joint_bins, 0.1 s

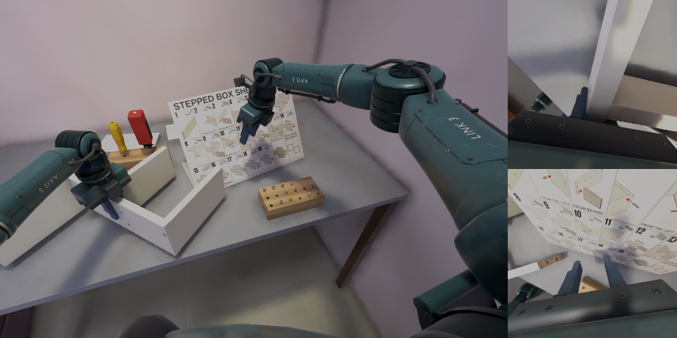R joints 92 29 -105 50 -75 63 -17, 667 -237 176, 24 18 -95, 58 -81 0, 40. L joints 67 13 -64 47 -119 90 69, 600 153 80, -3 -1 -100, 65 -76 -2, 18. Torso joints 405. Base. Head -22 42. Camera 109 -31 579, 69 -28 -67, -37 -93 0

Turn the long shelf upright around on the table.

128 128 128 128 128 128 128 92 128 128 128 128 128 129 128 0 128 128 128 128 128 128
